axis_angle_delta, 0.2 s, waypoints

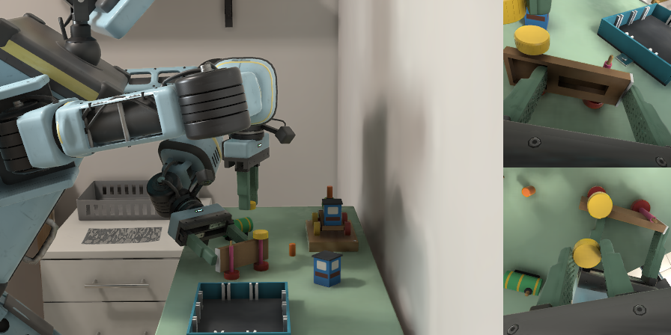R 444 -109 122, 0 0 -100, -46 -89 0, 27. L 405 -156 40, 53 -77 -35, -82 -57 0, 78. Base. Camera 306 -1585 509, 10 97 -21, 99 -10 -2

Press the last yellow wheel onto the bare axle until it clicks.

right position: -2.5 -4.8 1.0; rotation: 0.00 0.05 1.00 10.1; gripper: 1.7
left position: -0.1 0.0 0.0; rotation: -0.06 -0.33 -0.94 0.9; gripper: 7.5
base: 0.0 0.0 0.0
